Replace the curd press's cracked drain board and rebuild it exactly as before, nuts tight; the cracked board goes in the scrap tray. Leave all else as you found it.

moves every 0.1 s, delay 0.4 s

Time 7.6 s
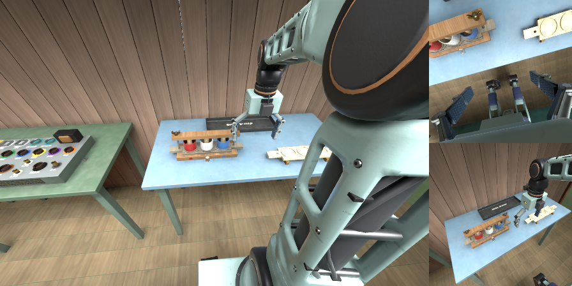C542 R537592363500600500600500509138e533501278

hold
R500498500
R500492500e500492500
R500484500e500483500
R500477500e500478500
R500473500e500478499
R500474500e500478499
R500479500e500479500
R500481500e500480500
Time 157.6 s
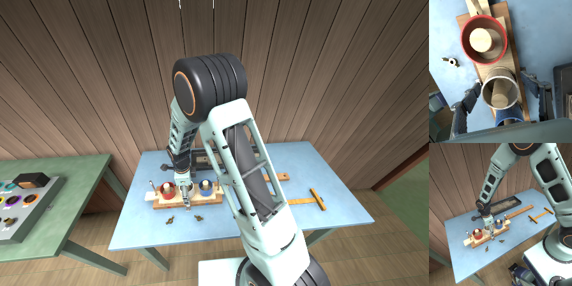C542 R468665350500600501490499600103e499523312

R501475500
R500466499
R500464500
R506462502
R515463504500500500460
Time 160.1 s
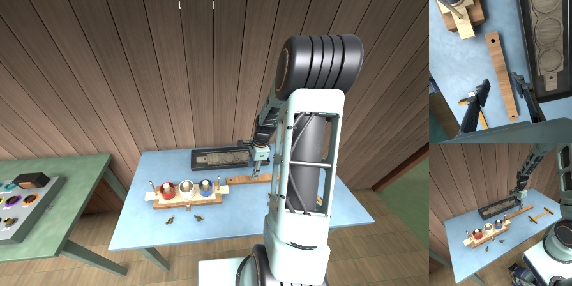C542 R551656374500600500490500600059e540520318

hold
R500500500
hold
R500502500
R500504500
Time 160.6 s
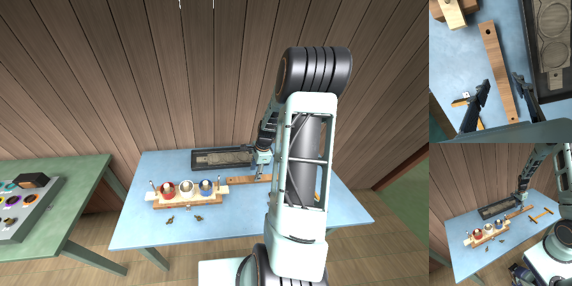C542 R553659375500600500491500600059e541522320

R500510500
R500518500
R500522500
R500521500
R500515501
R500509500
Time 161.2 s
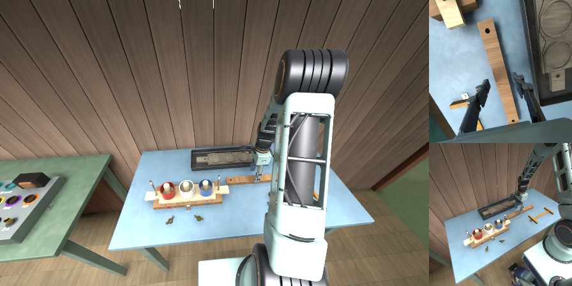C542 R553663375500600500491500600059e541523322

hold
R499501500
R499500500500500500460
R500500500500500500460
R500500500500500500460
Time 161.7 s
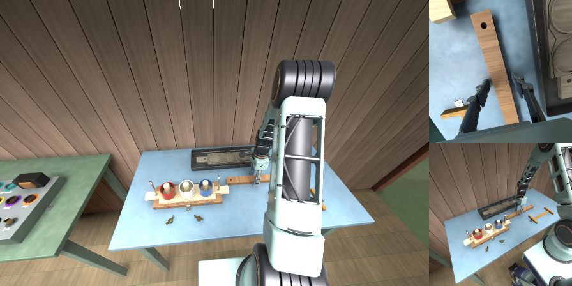C542 R553671374500600500491500600059e542528327

R500500500500500500460
R500500500500500500460
hold
hold
hold
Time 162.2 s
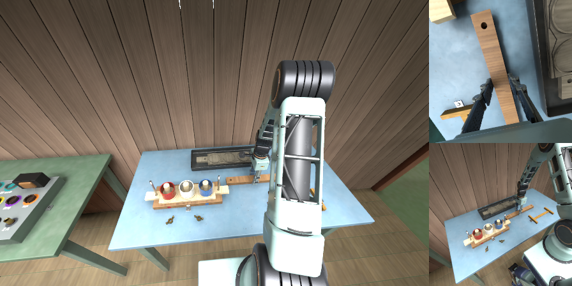C542 R553671375500600500491500600038e542528327

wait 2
R500496500
R499491500
R494480499
R487469497
R477461494
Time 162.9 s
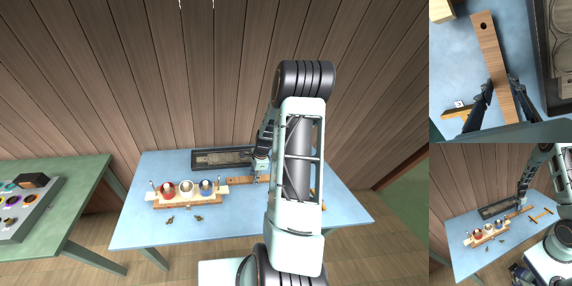C542 R553671374500600500491500600038e542528327

R469458492e478475470
R465458491e478477469
R463459490
R461463489
R459466489
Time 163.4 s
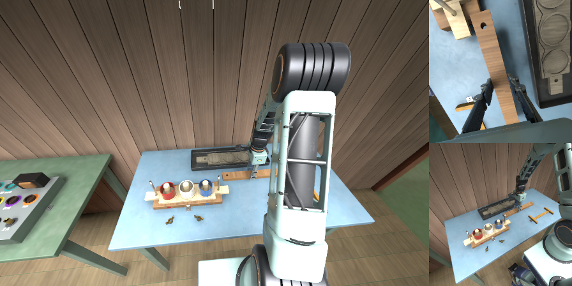C542 R545656373500600501491499600038e538520319

R457469490
R455471489
R451477488
R450485487
R448492487
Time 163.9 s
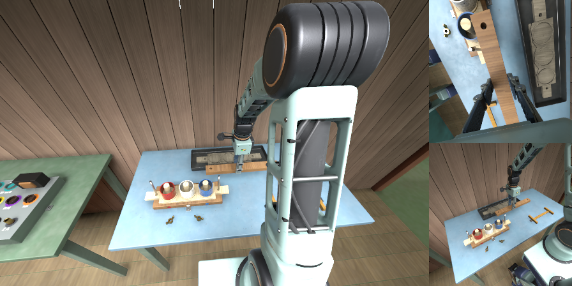C542 R525636367501600500491500600038e529509302

R446496486
R447498486
R447498486
R446497486
R448498486
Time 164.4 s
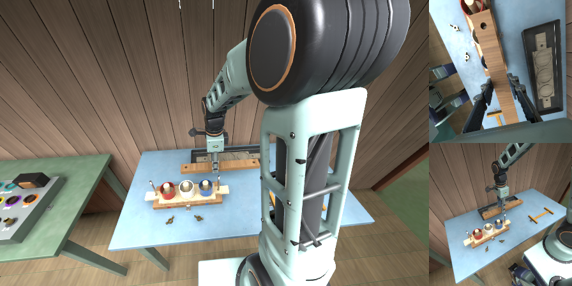C542 R495627359501600500491500600038e521506293

R455501488
R464505491
R481507495
R493507498
hold
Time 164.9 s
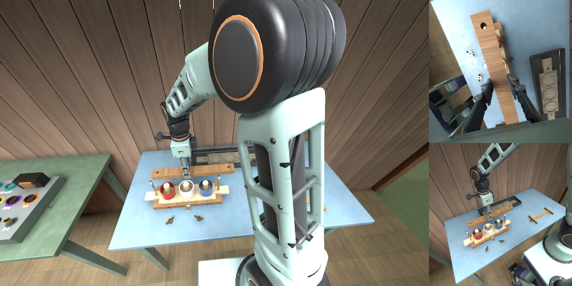C542 R467627351501600500491500600038e512508294

R500501500
hold
hold
R501502500
R501504501
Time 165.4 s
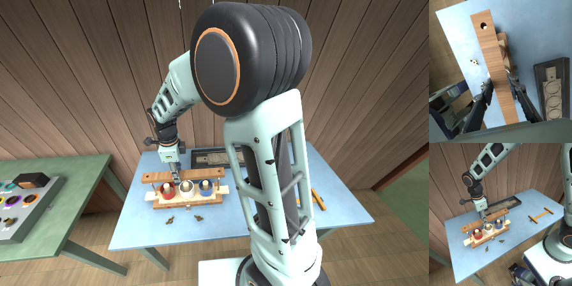C542 R462629349500600500491500600038e510510296

R501507501
R500509500
R500511500
R500511500
R500515500
R500518499
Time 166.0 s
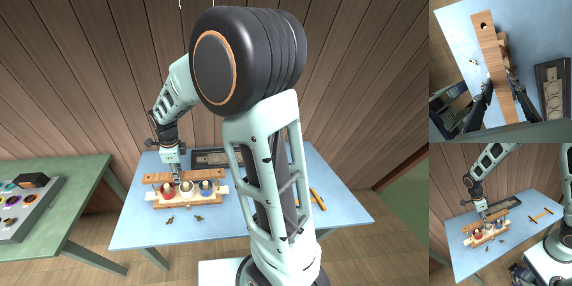C542 R462632350500600500490500600038e509510297

R500517499e492505505
R500513500e493504503
R500508500
R500505500
hold
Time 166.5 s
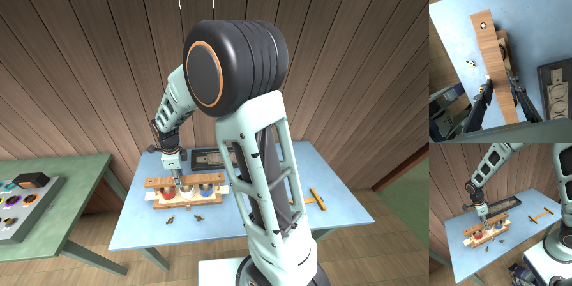C542 R462640349500600500491500600038e507513300

hold
R500500500
hold
hold
hold
hold
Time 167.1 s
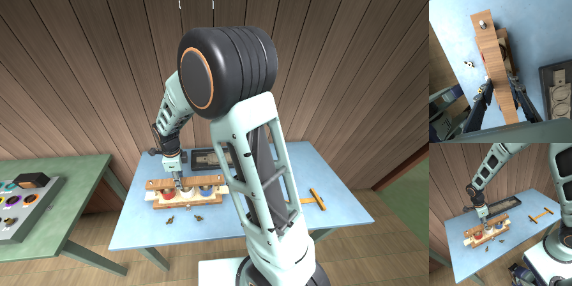C542 R462643350500600500491500600038e504514301

hold
hold
hold
R500500500500500500521
hold
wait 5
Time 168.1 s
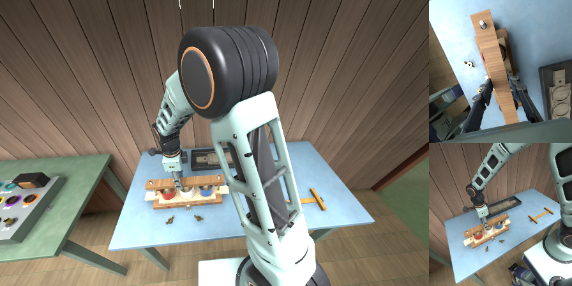C542 R462643350500600500491500600047e505514301

R500499500
R500495500
R500484499500499500500
R499475495500498500481
R494476482500493500500
R488484468500488500500
R485494459500485500500
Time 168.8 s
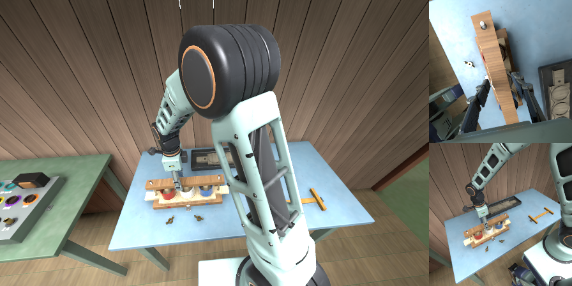C542 R462640349500600500490500599059e506513300

R485504456500484500500
R488522463500486500500
R491538474499490500500
R492546479499492500500
R493547481500493500500
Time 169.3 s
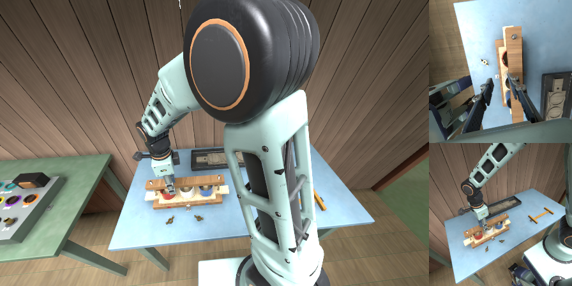C542 R456633333500600500469499595040e509508290

R495541485500495500500
R497532491500497501500
R499521496
R500511499
R500503500500500500500
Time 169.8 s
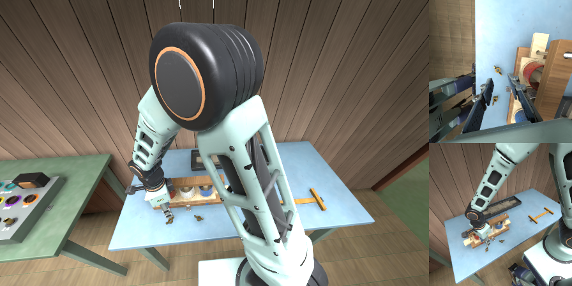C542 R453656321501600500455500589040e497515296

hold
hold
hold
R500502500
R500505500
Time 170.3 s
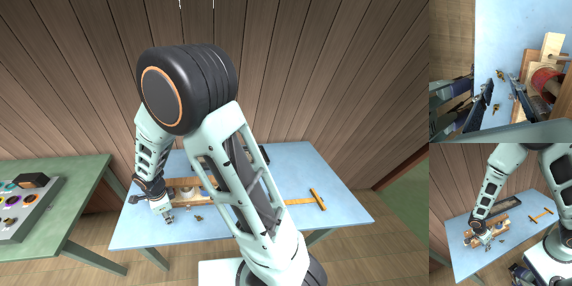C542 R452662320500600500454500589040e494518299

R500512500
R499518500
R499520500
R500517500500501500500
R501511499
R500506499
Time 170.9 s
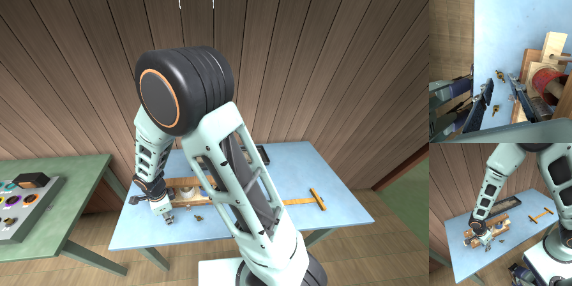C542 R452665320500600500454500589040e491520301

R500502500
hold
R500500500500500500460
hold
hold
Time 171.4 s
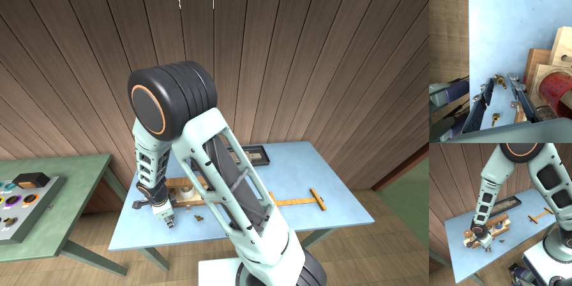C542 R452672320500600500455500589040e487523302

hold
hold
hold
hold
hold
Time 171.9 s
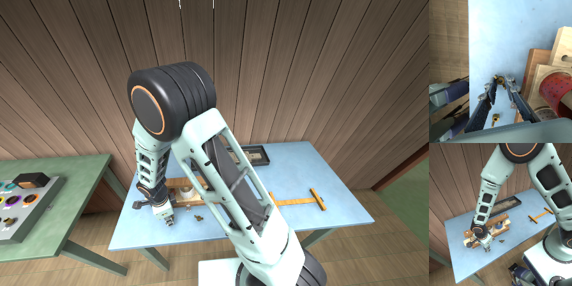C542 R452672320500600500455500589018e487524303

R500497500
R500492500
R499481502
R496470505
R492462511e518484488
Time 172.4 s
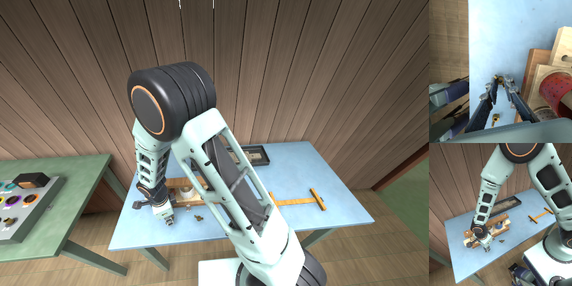C542 R452672320500600500455500589018e487524303

R487456515
R484454517
R483454519
R483456520
R481457523
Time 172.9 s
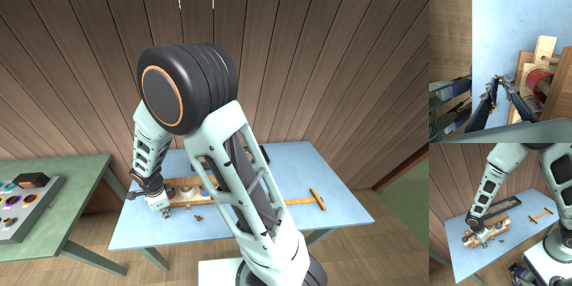C542 R450657323500600500455500589018e494517298

R477465527
R473474531
R474487530
R479497524
R488503515
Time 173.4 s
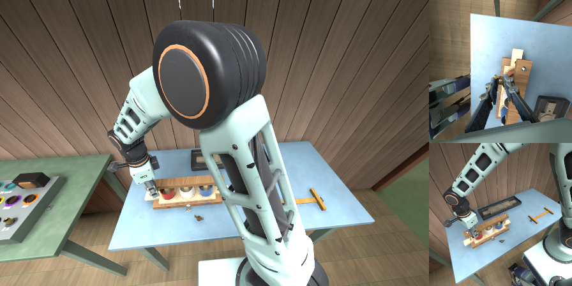C542 R438631336500600500454500589018e500513296

R495506506
hold
hold
hold
hold
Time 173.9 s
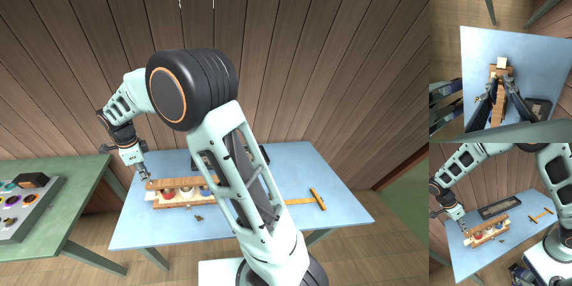C542 R429628346500600499454501589018e494519302

hold
R502502500
R505504501
R505506502
R504507502
R502508501
R501508500
